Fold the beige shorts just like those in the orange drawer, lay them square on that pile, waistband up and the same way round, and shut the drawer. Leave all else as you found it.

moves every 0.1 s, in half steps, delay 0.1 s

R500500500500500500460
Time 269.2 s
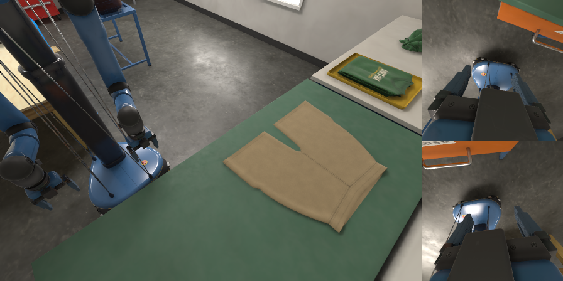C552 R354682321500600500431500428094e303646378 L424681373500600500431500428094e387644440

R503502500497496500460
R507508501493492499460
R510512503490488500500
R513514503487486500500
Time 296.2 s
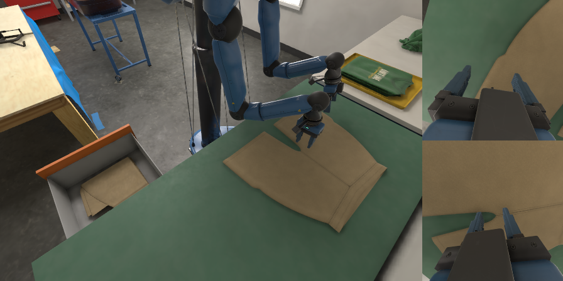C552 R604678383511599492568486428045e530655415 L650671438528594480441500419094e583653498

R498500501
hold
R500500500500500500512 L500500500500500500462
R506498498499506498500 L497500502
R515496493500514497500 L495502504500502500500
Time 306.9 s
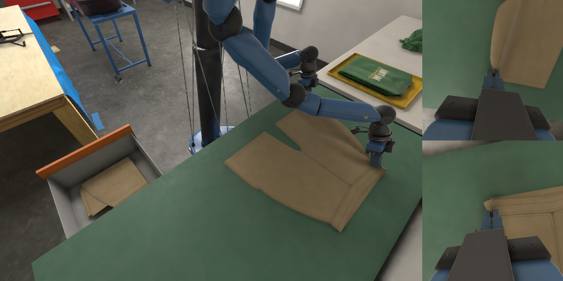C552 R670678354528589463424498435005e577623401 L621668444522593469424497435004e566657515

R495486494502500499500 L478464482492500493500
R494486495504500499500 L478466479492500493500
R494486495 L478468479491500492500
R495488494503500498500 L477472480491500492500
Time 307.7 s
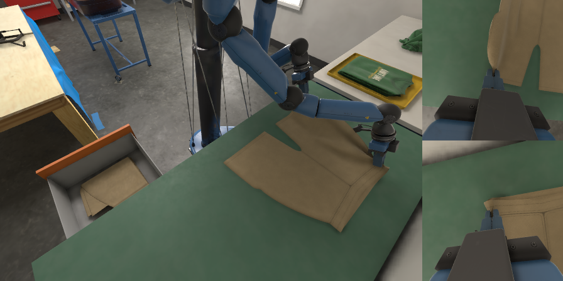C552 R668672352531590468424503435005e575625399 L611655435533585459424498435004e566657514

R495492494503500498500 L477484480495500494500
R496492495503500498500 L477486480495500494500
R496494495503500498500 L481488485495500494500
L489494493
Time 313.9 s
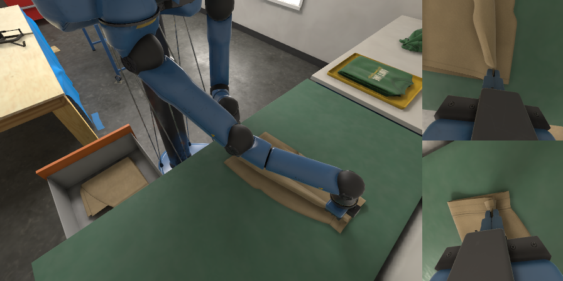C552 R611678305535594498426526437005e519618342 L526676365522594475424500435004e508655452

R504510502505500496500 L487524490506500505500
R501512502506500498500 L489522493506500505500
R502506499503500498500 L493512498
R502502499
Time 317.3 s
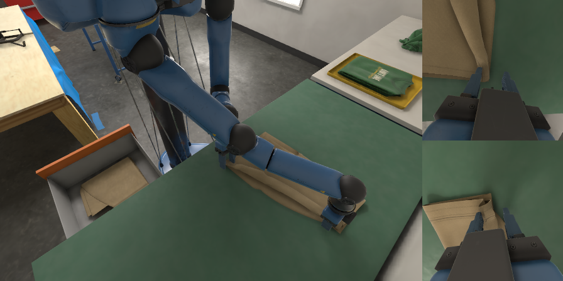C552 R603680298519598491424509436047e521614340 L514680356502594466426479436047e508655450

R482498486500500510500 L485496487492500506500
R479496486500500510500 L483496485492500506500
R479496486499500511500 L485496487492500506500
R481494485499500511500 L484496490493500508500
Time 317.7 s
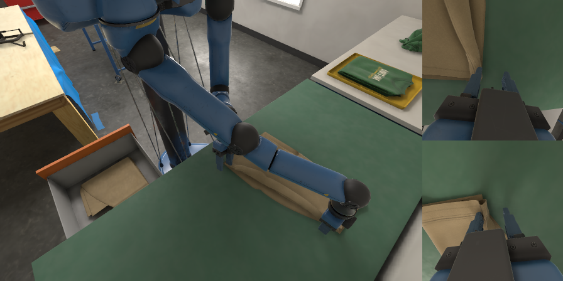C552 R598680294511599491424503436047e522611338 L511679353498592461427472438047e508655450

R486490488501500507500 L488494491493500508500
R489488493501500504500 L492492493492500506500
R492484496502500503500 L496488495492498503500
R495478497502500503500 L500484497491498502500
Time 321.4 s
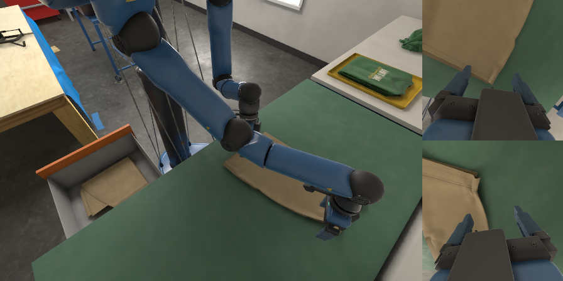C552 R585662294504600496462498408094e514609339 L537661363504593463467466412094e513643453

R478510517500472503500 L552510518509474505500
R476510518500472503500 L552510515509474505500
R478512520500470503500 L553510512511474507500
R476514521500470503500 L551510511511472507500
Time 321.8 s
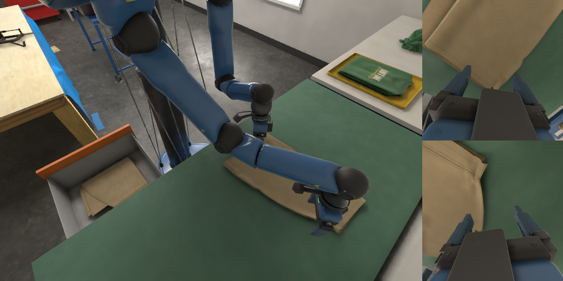C552 R580665298503600496483496401094e510616342 L549664367505595470488471405094e516642449

R476512524500470503500 L553512509509472505500
R475512527501472502500 L553512507508472504500
R475512530501472502500 L552512505508472504500
R475514532501472502500 L552512505509474505500
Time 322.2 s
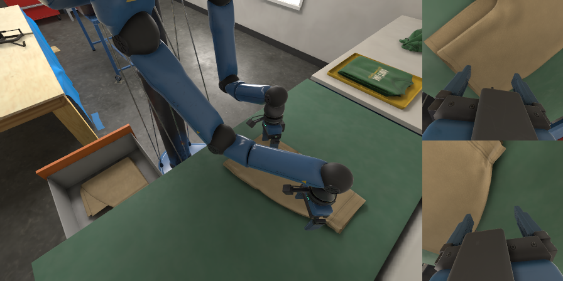C552 R575667304503600497506496400094e504622346 L561667369506597478510478403094e521640445

R471514535501472502500 L551512503509474505500
R471514538501472502500 L548514500508474504500
R471514538502472503500 L550514499508474504500
R471512541502474503500 L549512497508476504500
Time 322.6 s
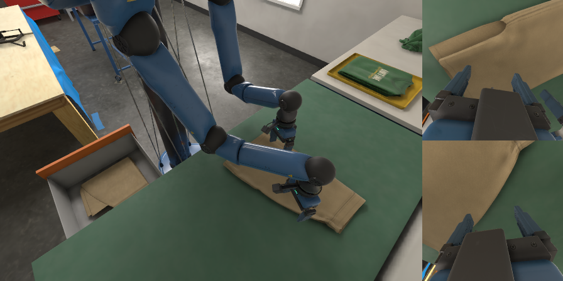C552 R569671312502600498528497404094e498629351 L572670369505599486530485406094e527637439

R472512542501474502500 L546512497506476505500
R472512542500476503500 L542514495506476505500
R472512539501476502500 L542514495508478504500
R474512541501476502500 L541512494507478502500
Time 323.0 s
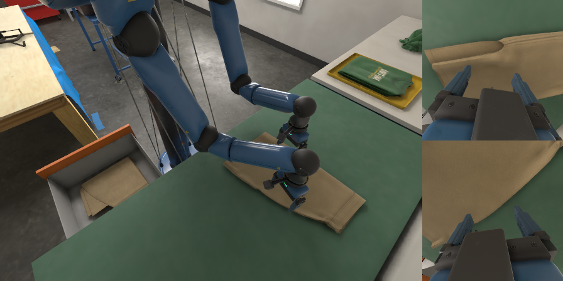C552 R562673321501600499546498411094e491634357 L583673369503600493548493412094e534632433

R475512540501478502500 L539512492505480503500
R474512538501480502500 L535510490505480503500
R477512538501480502500 L533510490505482503500
R482508532501484502500 L527508492504486502500
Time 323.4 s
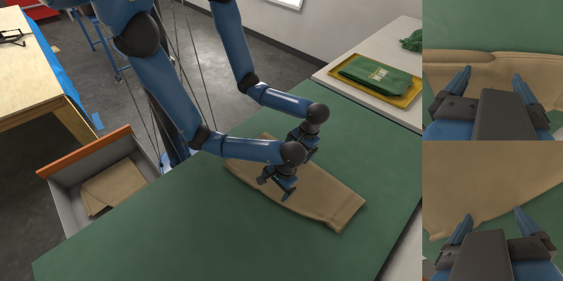C552 R557676329500600499561499421094e485638362 L591676367501600498561498421094e541627428

R490502516 L515504496
L504500499500498500500
R500500500500500500500
hold
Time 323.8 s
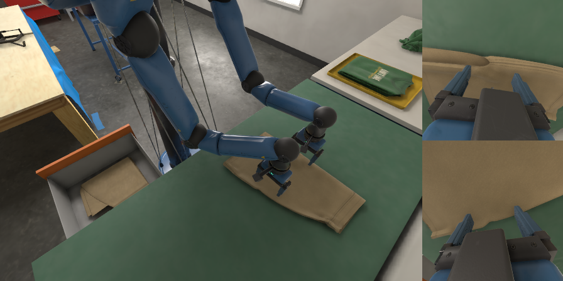C552 R555677333500600500565500424094e483638363 L594677366500600500565500424094e543625427

R500502500 L497502500
R500508500 L497510500
R500514500 L497516500
R500516500 L499516498
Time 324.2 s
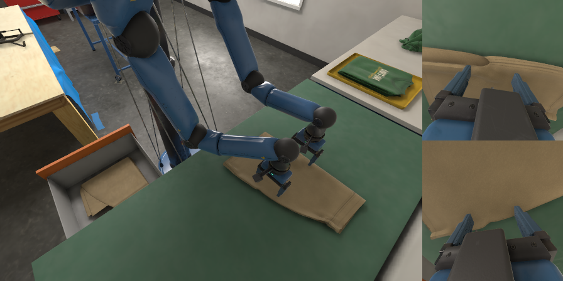C552 R555678332500600500565500424094e483638363 L594679366500600500565500424094e542626427

R500514500 L499512498
hold
hold
L500500500
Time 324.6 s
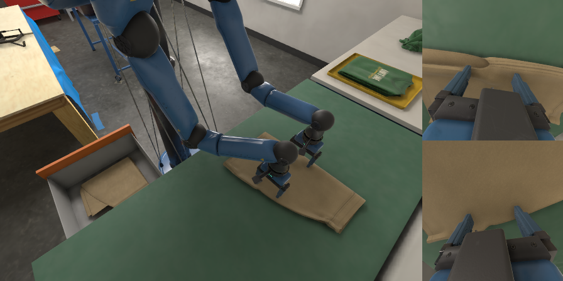C552 R555681332500600500565500424094e483638363 L594681366500600500565500424094e542626427

R498500501
L500500500
R500502500 L500502500
R500504500 L500506500
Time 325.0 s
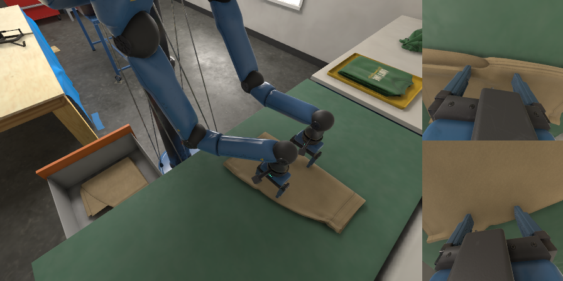C552 R555681333500600500565500424094e482639363 L594681366500600500565500424094e542626427

L500506500
R500502500 L500506500
R500502500 L500506500
R500502500 L498506501
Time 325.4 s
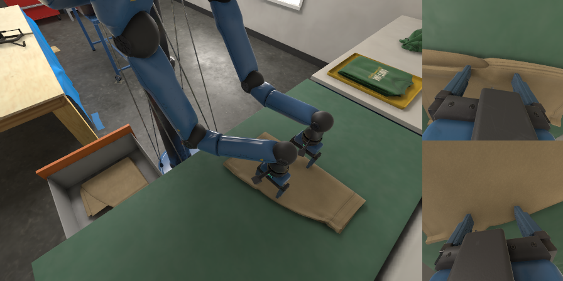C552 R555682332500600500565500424094e482639363 L594683365500600500565500424094e542626427

R500504500 L498508501
L500508500
R498502501 L500506500
L500506500
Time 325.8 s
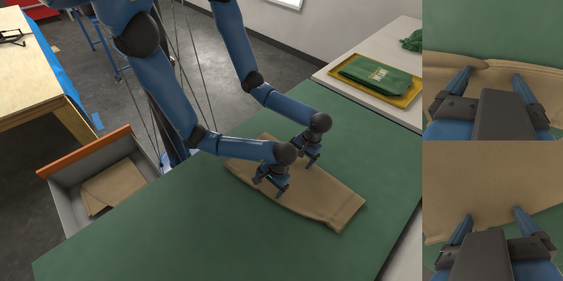C552 R555682332500600500565500424094e482639363 L594684366500600500565500424094e542626427

R500502500 L500508500
R500504500 L500508500
R500504500
R500506500
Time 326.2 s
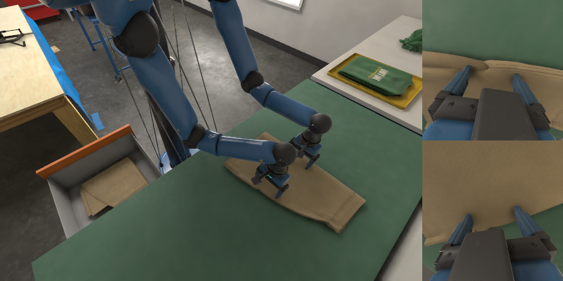C552 R554683333500600500565500424094e482639363 L594685366500600499565500424093e542626427

hold
R502502499
hold
hold
R502500499500500500490 L500508500500500500490
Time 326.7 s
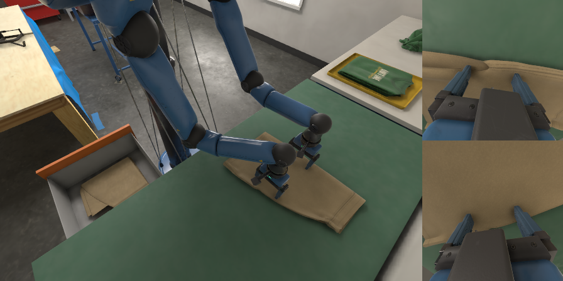C552 R554684333500600500565500424094e482639363 L594685365500600499565500424093e542626427

R502502499500500500490 L500508500500500500490
R500504500500500500490 L500506500502500499490
R500504500 L500508503503500500490
R500504500500500500490 L500508503501500502490
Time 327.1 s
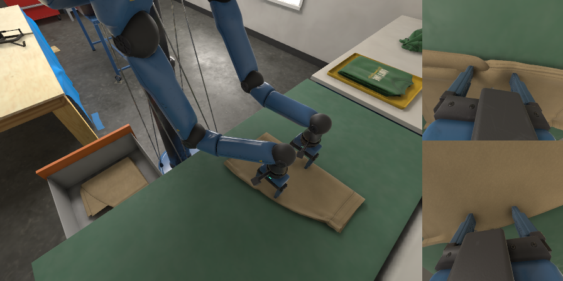C552 R554684333500600500565500424084e482639363 L594685365500600500565500424084e542626427

R500504500500500500490 L500506503500500500490
R501504502500500500490 L500506503500500500490
L498508501500500500490
R502504499 L498508501501500502490
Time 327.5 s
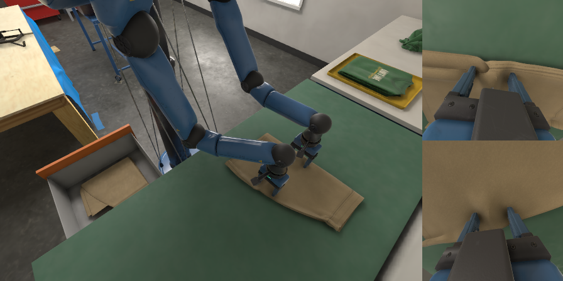C552 R555684333500600500565499424064e482639364 L594685365500600499565499424074e542626427

R502506499 L498506501
R500506500 L501506502500500500497
hold
L500508500
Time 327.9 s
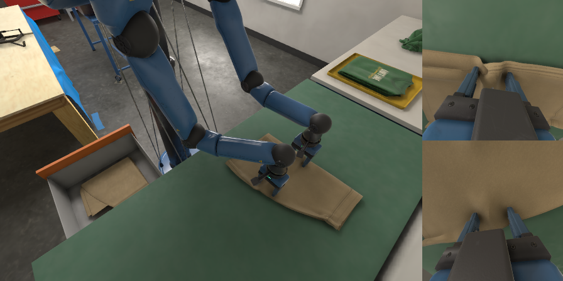C552 R555685333500600500565499424064e482639364 L594685365500600499565499424062e542626427

hold
L500508503
hold
R500508500 L501508502503500500503
R500506500
hold
L498510501500500500497
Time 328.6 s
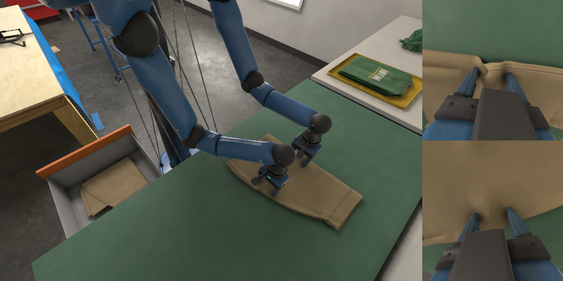C552 R555685333500600500565499424064e482639364 L594685365500600500565500424065e542626427

hold
L500508503
hold
R500508500
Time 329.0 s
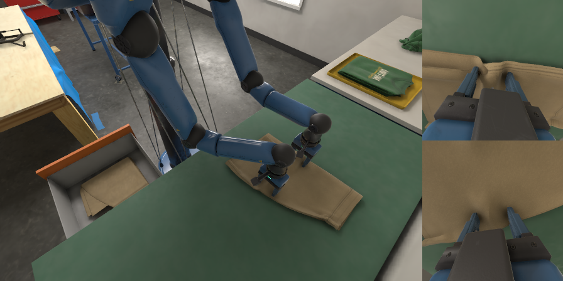C552 R555685333500600500565499424064e482639364 L594685365500600499565499424062e542626427

hold
R500506500
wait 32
R500496500
R500486500
R502488499
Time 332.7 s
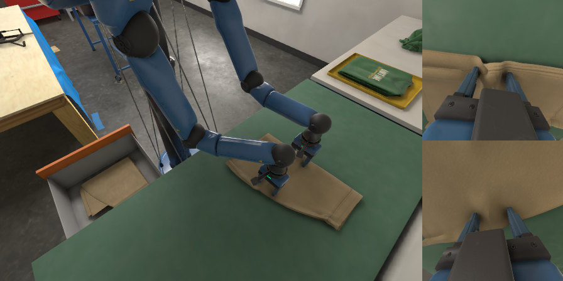C552 R554684333500600500565500424064e482639363 L594685365500600499565499424062e542626427

hold
hold
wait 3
R503500500
hold
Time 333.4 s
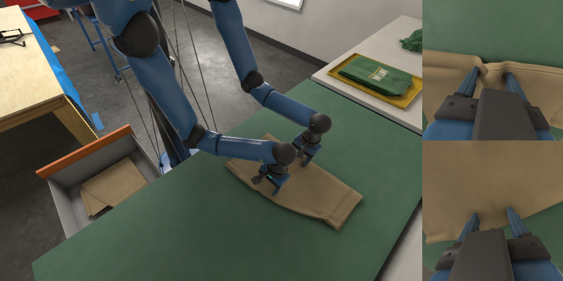C552 R555682333500600500565500424064e482639363 L594685365500600499565499424062e542626427

hold
hold
R502502499500500500525
hold
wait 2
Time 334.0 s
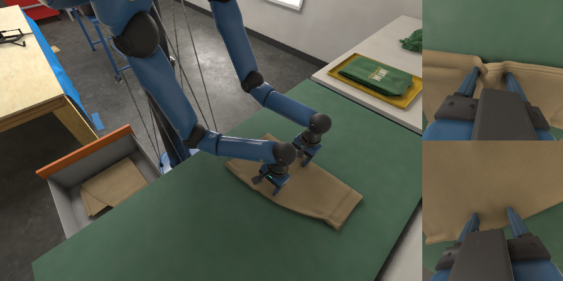C552 R555683333500600500565500424067e482639363 L594685365500600499565499424062e542626427

hold
hold
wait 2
R500504500
R500510500
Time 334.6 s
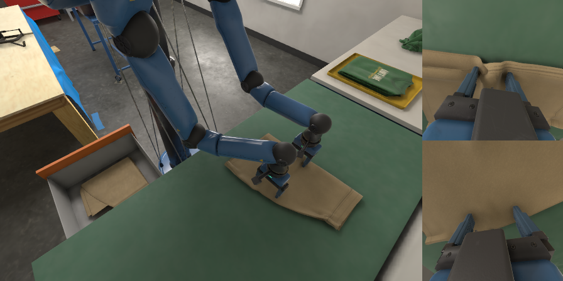C552 R555683333500600500565499424089e482639363 L594685365500600499565499424062e542626427

R500510500
R502506499
hold
hold
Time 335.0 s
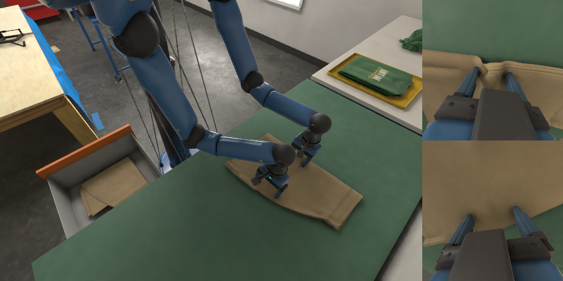C552 R555684333500600500565499424089e482639363 L594685365500600499565499424062e542626427

hold
R500502500
hold
R500504500
hold
R500504500
R502506499
hold
hold
hold
R500506500
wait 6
R500506500500500500490 L500510500501500502490
R500506500500500500490 L500510500501500502490
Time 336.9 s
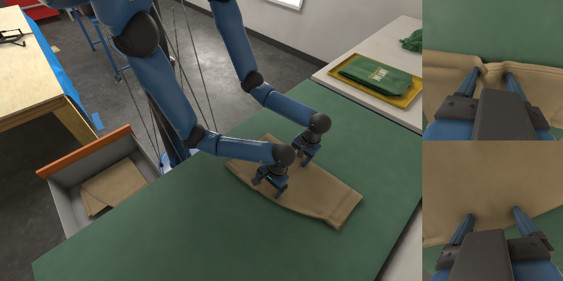C552 R555685333500600500565500424089e482639363 L594685365500600499565499424062e542626427

R502506499500500500490 L500508503502500499490
hold
R500506500500500500490 L500508500501500502490
R500506500500500500490 L500508500501500502490
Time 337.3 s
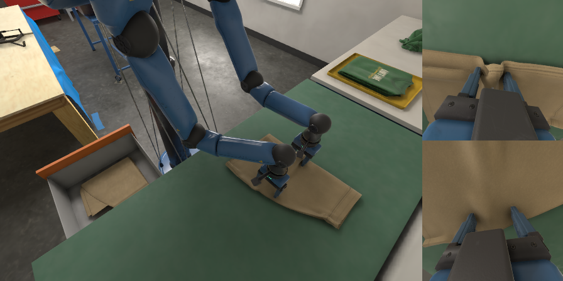C552 R555685333500600500565500424073e482639363 L594685365500600499565499424048e542626427

R500506500498500501490 L500510503500500500490
R500506500498500501490
R500506500500500500490 L500508503
R502506499500500500490
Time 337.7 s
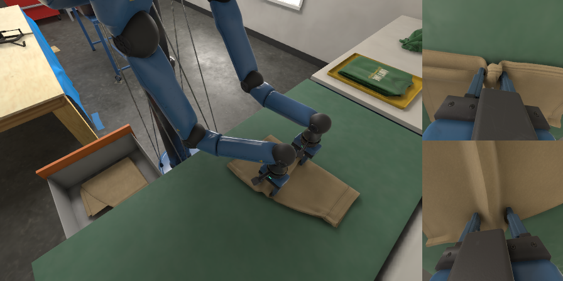C552 R555685333500600499565499424054e482639364 L594685365500600499565499424038e542626427

R502506499501500502490
R500508500
R499508498500500500500 L500510503503498500503
R499506498
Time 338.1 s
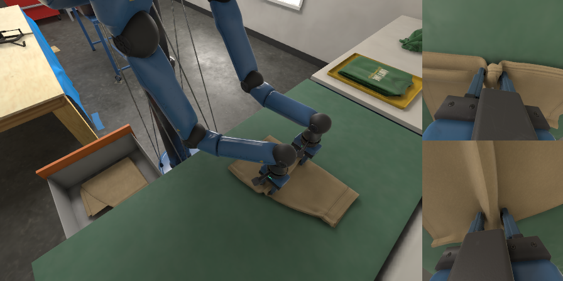C552 R555685333500600500565500424043e482639363 L594685365500600499565499424038e542626427

L498508501501500502500
hold
R500506500500500500503
L500508503502500499497
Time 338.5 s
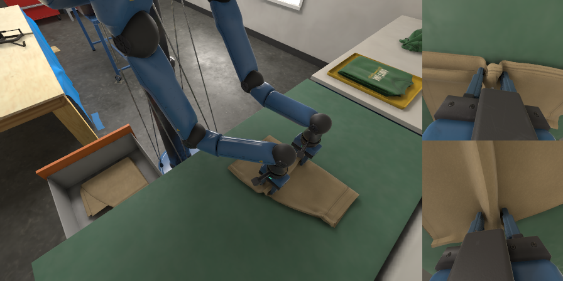C552 R555685333500600500565500424043e482639363 L594685365500600499565499424040e542626427

hold
R499506498501500502497 L501508502501500502500
L501508502501500502509
hold
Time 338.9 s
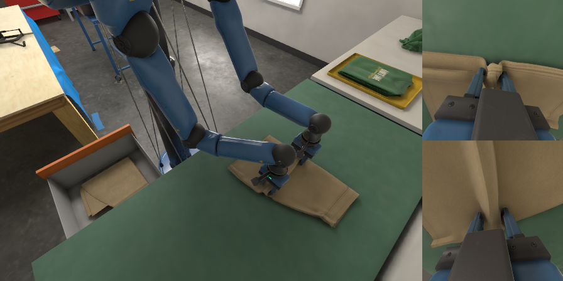C552 R555685333500600500565500424046e482639363 L594685365500600499565499424038e542626427

R500506500498500501509
hold
hold
hold
